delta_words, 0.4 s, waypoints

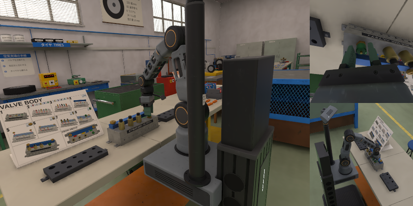R -58 301 989, 0 100 0, -28 0 -96, 34. Base. Camera 1262, -2 24 97, 100 7 0

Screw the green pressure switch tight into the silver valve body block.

R right 18 up 73 near 24 tipaway 0
